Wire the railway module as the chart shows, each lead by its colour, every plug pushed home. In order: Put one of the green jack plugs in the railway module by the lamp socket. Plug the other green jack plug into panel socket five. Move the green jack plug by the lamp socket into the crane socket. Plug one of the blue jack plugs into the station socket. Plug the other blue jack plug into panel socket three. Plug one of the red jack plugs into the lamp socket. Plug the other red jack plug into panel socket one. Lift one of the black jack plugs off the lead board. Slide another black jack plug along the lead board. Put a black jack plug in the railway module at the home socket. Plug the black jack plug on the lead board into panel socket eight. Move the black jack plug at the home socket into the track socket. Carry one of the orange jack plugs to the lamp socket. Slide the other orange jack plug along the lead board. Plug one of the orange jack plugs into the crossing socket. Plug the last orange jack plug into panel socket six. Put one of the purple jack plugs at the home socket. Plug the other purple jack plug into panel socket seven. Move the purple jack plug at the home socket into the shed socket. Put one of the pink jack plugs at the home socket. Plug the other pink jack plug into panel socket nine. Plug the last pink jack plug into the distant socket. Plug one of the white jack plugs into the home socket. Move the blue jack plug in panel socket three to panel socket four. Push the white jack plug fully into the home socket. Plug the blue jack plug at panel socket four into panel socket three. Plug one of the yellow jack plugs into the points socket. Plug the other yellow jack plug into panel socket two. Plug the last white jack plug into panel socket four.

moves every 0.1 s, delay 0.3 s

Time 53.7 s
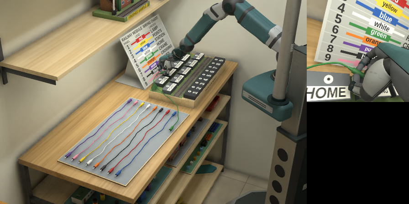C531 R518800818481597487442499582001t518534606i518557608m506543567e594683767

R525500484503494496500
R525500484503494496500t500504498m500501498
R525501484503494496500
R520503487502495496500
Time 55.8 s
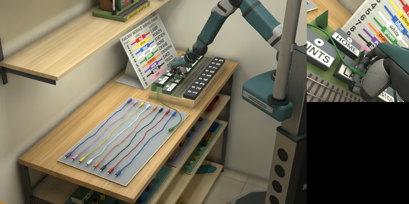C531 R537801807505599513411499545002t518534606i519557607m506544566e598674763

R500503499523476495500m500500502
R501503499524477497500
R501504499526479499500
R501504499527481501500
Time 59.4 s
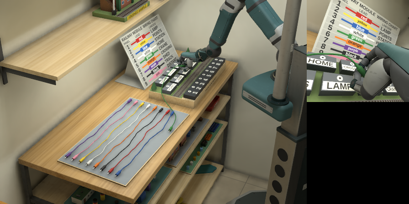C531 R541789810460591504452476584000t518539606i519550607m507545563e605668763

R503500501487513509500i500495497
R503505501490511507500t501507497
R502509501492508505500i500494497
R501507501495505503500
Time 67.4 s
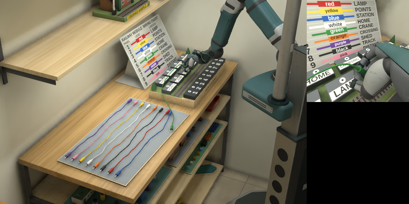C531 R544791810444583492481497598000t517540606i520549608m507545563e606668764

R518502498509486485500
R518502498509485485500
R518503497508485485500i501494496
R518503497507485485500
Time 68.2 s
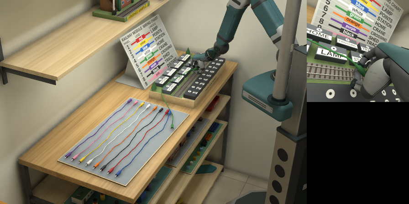C531 R562794808490599501437493577000t517540606i522549607m507545563e612663763

R512508499505488490500t501505497i498497497
R507510500503493494500
R503511500501497497500t501506497i499496497m500500501
R502511500i501495497
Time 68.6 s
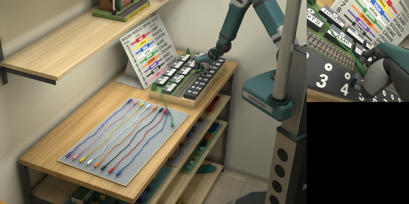C531 R569796808505599509423498564000t517541606i522549607m507545563e614662763

R501510500m500501500
R500506500m500500499
hold
hold
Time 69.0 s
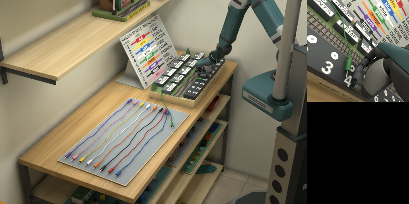C531 R570800808509599511420500560000t517541606i519551607m507545563e612665765

hold
Rt501504498i501496498m500500501
Rt501497499i500504499m500500504
Rt501490501i499512500m500499509
Rt500488501i498514501m500497509
Rm500499507
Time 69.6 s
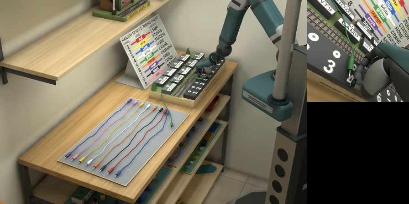C531 R570801808509599511420500560000t517540606i519551607m507545563e611666766

Ri499505500
R500501500t500499500
hold
Ri500499500
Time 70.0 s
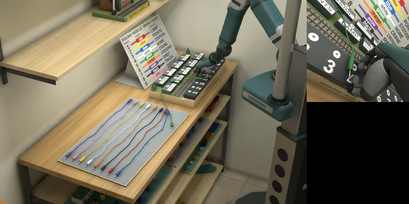C531 R570801808509599511420500560010t517529607i518564608m507543573e611665766

Ri500500501
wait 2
R500495500
R500489500500501501500
R500488499498506505500
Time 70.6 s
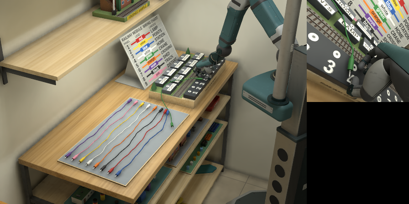C531 R570801808508599511420500560011t517529607i518565608m507543574e611666766

R499491498496512509500
R498495498493517513500
R498497497492520515500
R497499497491521516500
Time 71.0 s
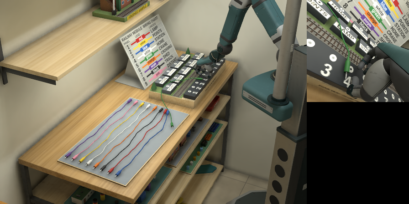C531 R570797807503600508426497567011t517529607i518565608m507543574e613663764

R497499497491521517500
R497500497491520518500
R498499496491519518500
R498500496491519518500
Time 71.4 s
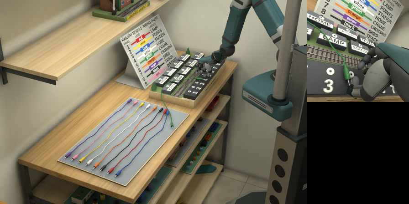C531 R567796805481598498450492586011t517529607i518565608m507543574e613663764

R497500497491518518500
R497502497491517517500
R497504497492515516500
R499508498495509510500
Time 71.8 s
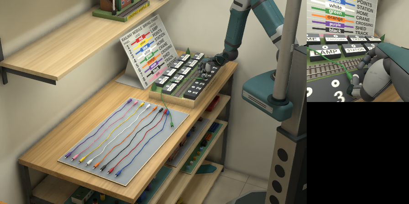C531 R565796804455589495477495597011t517529607i518565608m507543574e611666766

R500512499
R500512500
R500510500
R500506500
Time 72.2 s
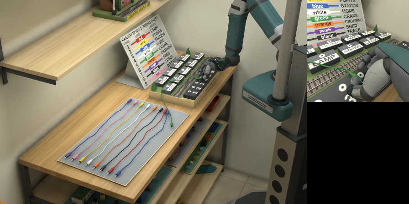C531 R564798803441581495492500600011t517529607i518565608m507543574e608670769

hold
hold
Rt500505500i501495500
R500501500
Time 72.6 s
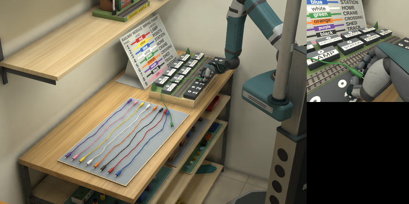C531 R564801803441581495491500600011t518529607i518565608m507543574e606673771

Ri501495500
Ri500495500
Ri500495500
Rt500497499i500499499
Rt500498499m500500499
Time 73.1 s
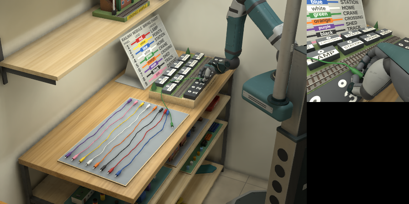C531 R564801803441581495491500600004t518533607i519560608m507543574e606673771

Rt500501499i500498499m500500498
hold
Rm500500498
hold
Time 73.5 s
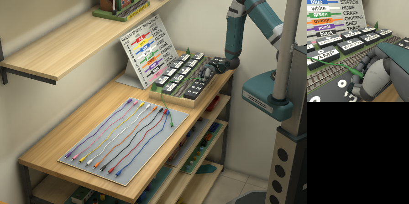C531 R564801803441581495491500600005t518531606i519558607m507543573e606673771

hold
hold
R500501500500499498500
R500501500502492489500
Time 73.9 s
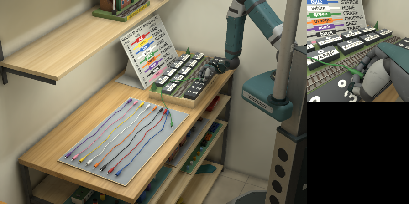C531 R564801803441581495491500600003t518533606i518557608m507543571e606673771

R501501500504484480500
R501501499506478476500
R501501499508476477500
R501501499509474479500
R501501499510473480500
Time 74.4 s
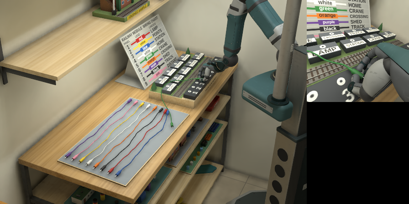C531 R565801803459591491476499597002t519533606i519557607m507543571e609669768

R501501499512473482500
R500501499513472485500
R500501499514472486500
R500501499515472487500
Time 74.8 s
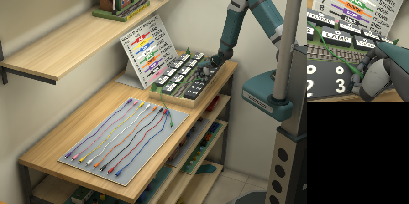C531 R567802803491599494442499581002t519533606i519557607m507543571e610666765

R500502498517472488500
R501502498520473490500
R501502498521474492500
R501502498523475492500
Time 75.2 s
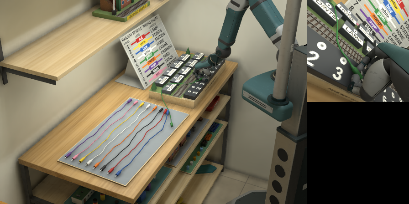C531 R567801804509598516415499552002t518533606i519557607m507543571e609666764

R500502498525477494500
R500503499526479496500
R500503499526482498500
R501503499524486500500
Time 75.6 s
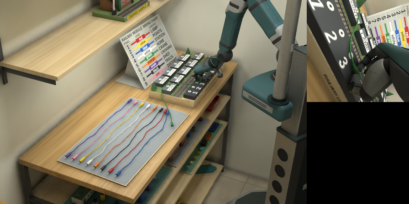C531 R567801804508587548402499518002t518533606i518557607m507543571e606668764

R501503500523489501500
R501502500521491501500
R500502500514494500500
hold
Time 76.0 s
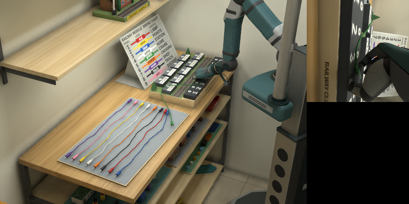C531 R567800805495565576400499494002t518533605i518557607m507543571e600676768

hold
R500493501t500501500i500497499
R499485501500500501500t500503499i501495498m500500498
R497479502496503504500t500505498i501494497m500500497
